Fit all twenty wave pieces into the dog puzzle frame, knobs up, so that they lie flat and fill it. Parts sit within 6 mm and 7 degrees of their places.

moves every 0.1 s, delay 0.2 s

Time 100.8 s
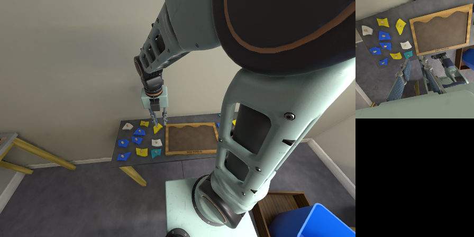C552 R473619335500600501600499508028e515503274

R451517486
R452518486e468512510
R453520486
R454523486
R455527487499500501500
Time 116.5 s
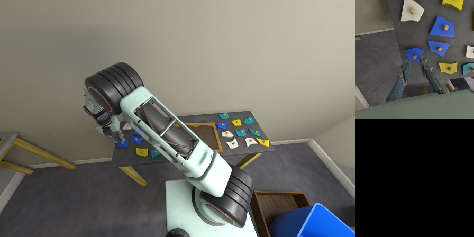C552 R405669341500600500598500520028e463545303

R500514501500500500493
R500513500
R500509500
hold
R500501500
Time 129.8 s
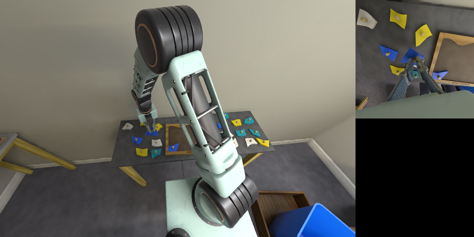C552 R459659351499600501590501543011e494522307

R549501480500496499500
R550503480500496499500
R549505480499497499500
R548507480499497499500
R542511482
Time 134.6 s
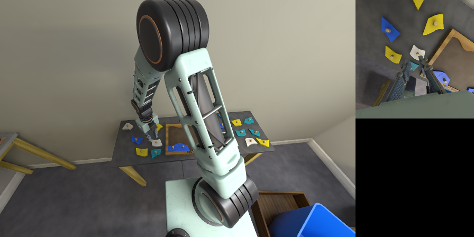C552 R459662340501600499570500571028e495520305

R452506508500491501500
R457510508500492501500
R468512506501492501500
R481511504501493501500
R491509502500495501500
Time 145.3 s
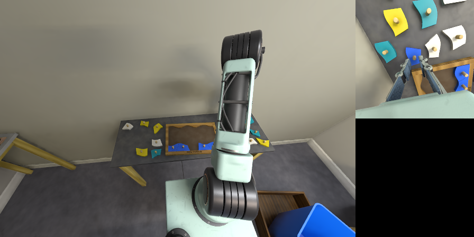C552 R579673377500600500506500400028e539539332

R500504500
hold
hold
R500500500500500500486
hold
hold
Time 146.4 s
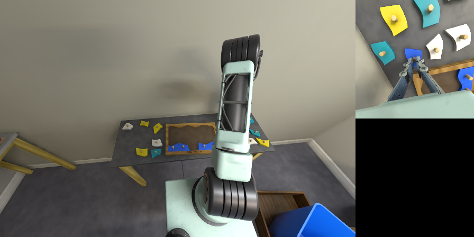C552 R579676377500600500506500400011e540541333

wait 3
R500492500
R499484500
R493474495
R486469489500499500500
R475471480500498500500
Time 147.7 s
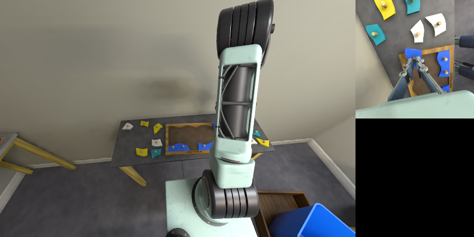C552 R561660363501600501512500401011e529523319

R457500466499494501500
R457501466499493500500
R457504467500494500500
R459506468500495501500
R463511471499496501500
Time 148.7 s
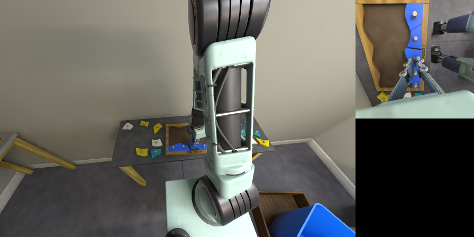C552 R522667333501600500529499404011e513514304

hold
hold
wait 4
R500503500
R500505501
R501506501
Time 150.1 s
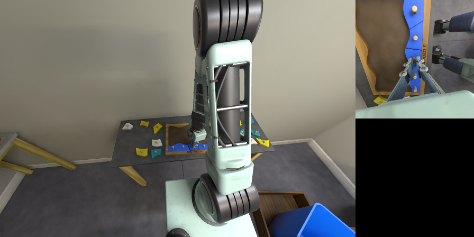C552 R522673333500600500529500404011e516518311

R500502500500501500500
hold
hold
R500502500500500500510
hold
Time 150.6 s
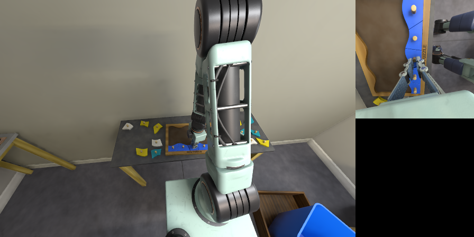C552 R522674333500600500529500404011e516519312

hold
hold
R500495499500500500507
R500488500
R505481502
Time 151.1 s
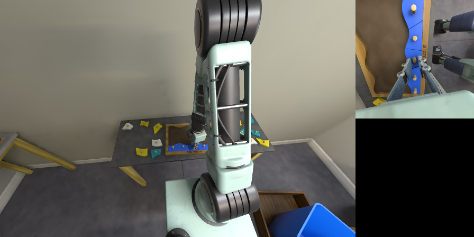C552 R522674333500600500529500404023e517519312

R513478504
R526480508
R540485513
R549490517
R553494517
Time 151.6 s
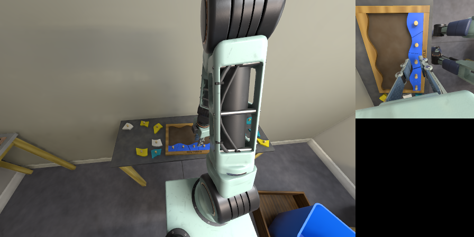C552 R530664336500600500529500404028e517513304

R553496517
R553498517
R553500517
R552500517
R553500518
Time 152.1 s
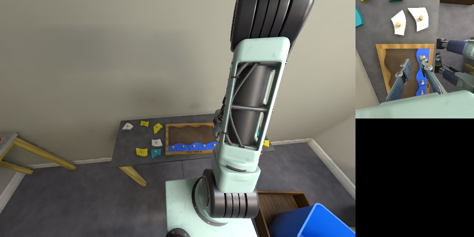C552 R559661345500600500529500404028e531515308

R554502518
R553503518
R553504518
R550507517
R548510516
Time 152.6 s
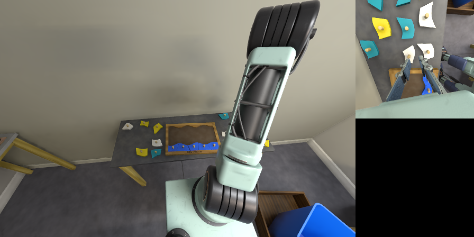C552 R588662354500600500529500404028e545523316

R538512513
R525512508
R512510504
R504507502
R501504500
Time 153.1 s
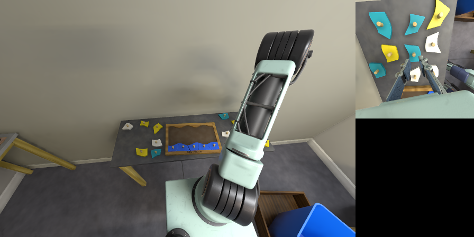C552 R608667360500600499529500404028e559535322

hold
hold
R499500500
hold
hold
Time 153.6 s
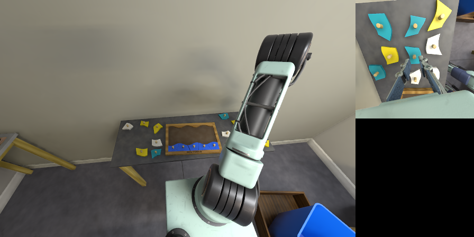C552 R609669360500600500529500404028e560536323

hold
R500505500
R500510501
R500514501
R500515501500500500493
R500513500
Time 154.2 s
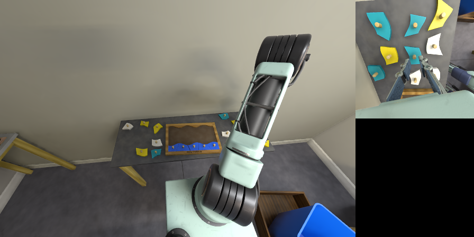C552 R609671361500600500529500404028e560538324

R500509500
R500504500
hold
R500500500
R500500500500500500485
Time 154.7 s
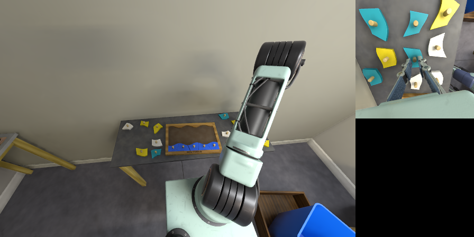C552 R609677361500600500529500404021e562541326

hold
hold
hold
hold
hold
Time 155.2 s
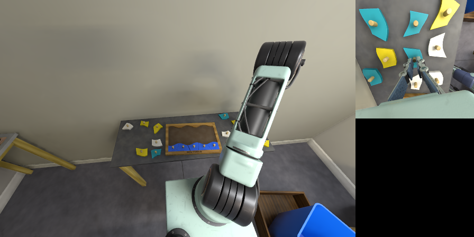C552 R609677361500600500529500404012e562541326

hold
hold
R500493500
R499484500
R496476499
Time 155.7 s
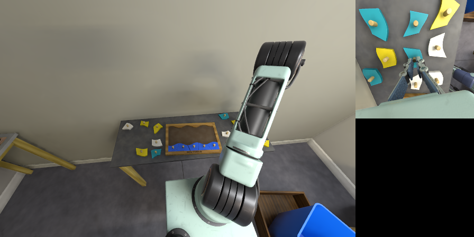C552 R609676361500600500529500404011e562541326

R492473498500499500500
R486476496499493501500
R482482495499484501500
R479488494500474500500
R477491494500465500500
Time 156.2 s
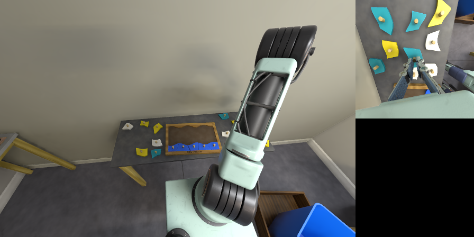C552 R604664360500600500536500407011e557533321

R476492494500456501500
R476494494500451501500
R476496493500450501500
R475498493500450501500
R475498494500449500500
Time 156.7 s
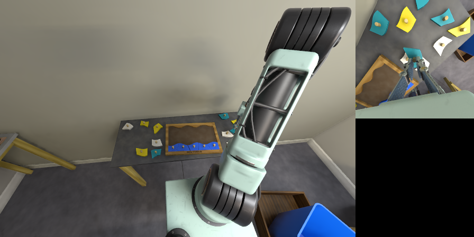C552 R591660356500600500591500458011e555524313

R475499494500449500500
R475500493500449501500
R476500493500450501500
R476500494500449501500
R475501493500450500500
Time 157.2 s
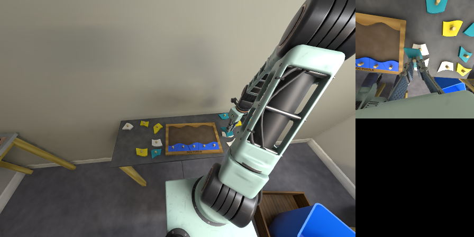C552 R578660352500600500586500551011e556519306

R475502493500449500500
R475503494500451501500
R475505494500456501500
R476506493500464500500
R477509493500475500500
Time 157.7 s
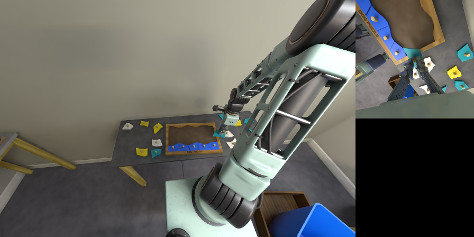C552 R564661349500600500510500599011e557517302

R480512494500485501500
R488515497500493501500
R495515499
R498511500
R500505500
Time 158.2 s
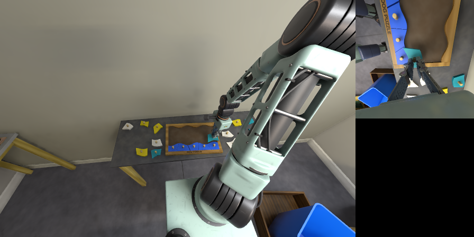C552 R555666346500600500476500597011e556519305

hold
hold
R500500500
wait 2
R501503502500499500500
R501505503
R501506502
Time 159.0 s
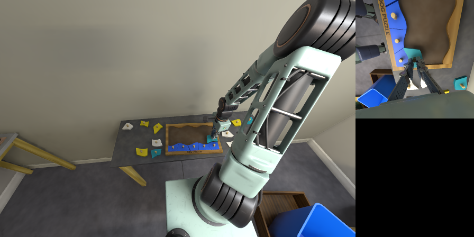C552 R555669346500600500477500597011e557521308

R501506500
R501506499
R501506499
R501505499
R500504499
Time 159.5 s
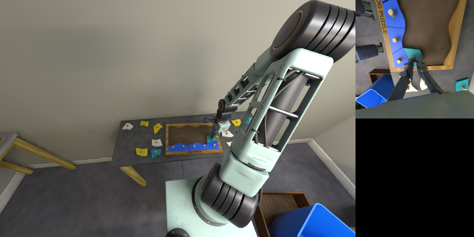C552 R555672347500600500476500597011e557523310

hold
hold
hold
R500501499500500500510
hold
R501501500
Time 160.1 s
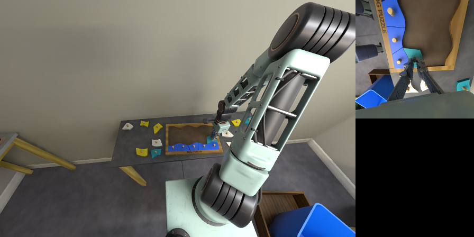C552 R555674347500600500476500597011e557524311

hold
R500496500500500500507
R500489500
R502482503
R506478509
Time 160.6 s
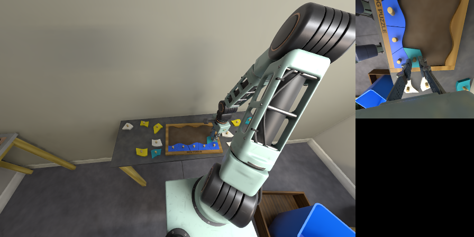C552 R556674346500600500476500597027e558523311

R513480520500501500500e502495492
R521486532501502500500e507504501
R526492541501502500500
R530496544501503500500
R531498546502503500500
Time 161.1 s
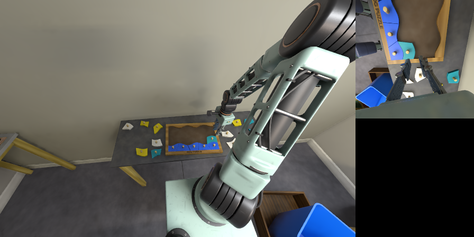C552 R560664353500600500477500597028e559521306

R530500545502503500500
R530501545502503500500
R530503545502503500500
R529506543502503500500
R527509540503503500500
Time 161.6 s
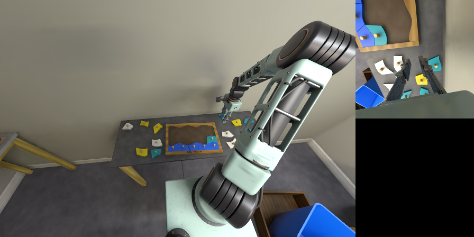C552 R577663379499600502482497598028e568532314

R520511531503503499500
R513512519
R506511509
R502507504
R500504501
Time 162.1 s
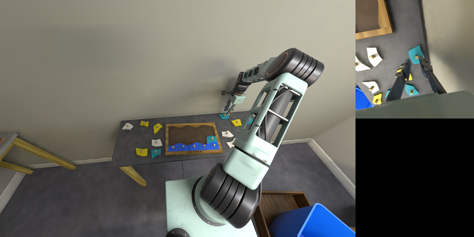C552 R589668397499600505487495599028e574547323

hold
hold
hold
hold
hold
R499504501
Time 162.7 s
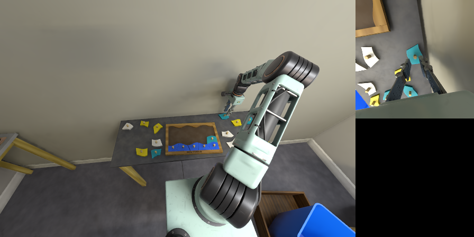C552 R590670398500600506487494599028e574549324

R499508502
R500513502
R500514502500500500493
R500512501
R500508500
hold
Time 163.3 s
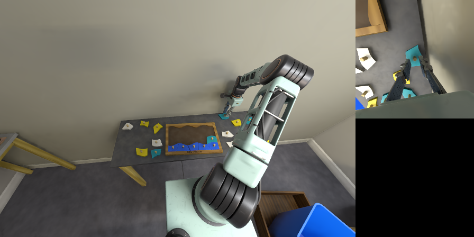C552 R590674399499600506487494599028e574552326

R500501500
hold
R500500500500500500485
hold
hold
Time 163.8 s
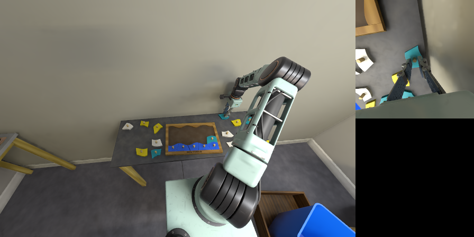C552 R590677399499600506487494599021e574554327

hold
hold
hold
hold
hold
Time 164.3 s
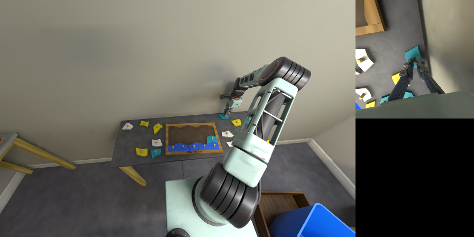C552 R590677399499600506487494599011e574554327

R500493500
R499485499
R493475496500501500500
R485470492500502500500
R473471485500508500500
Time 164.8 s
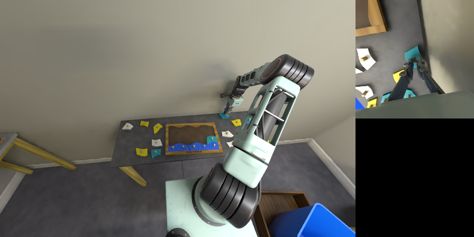C552 R589672398500600506487494599011e574552326

R463477480499515501500
R457483476499526501500
R455488475498536500500
R455492475498543500500
R455495475498548500500
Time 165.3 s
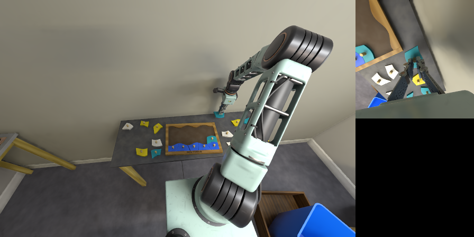C552 R572660389501600506518494598011e563534319

R455497474499550501500
R455497475499551501500
R455498474499552501500
R454499474499552500500
R455500474499550500500
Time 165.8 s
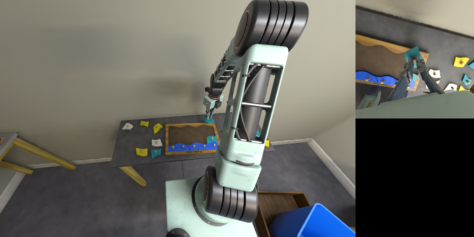C552 R549657377504600503584495554011e539522316

R454501474499552501500
R454502475500552501500
R454502474500552500500
R454503474500551500500
R455504475500549501500
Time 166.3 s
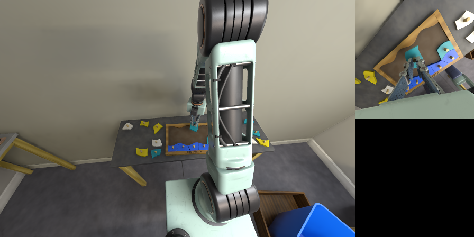C552 R521658361503600498588496452011e518518311

R455506475501544501500
R455509475500537500500
R460513477500525500500
R469517483500515500500
R481518489500508501500
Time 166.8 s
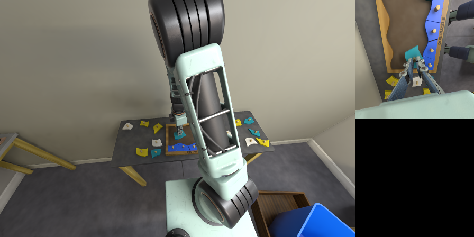C552 R497661348501600497528497404011e500517303

R492516495
R498511499
R500506500
hold
hold
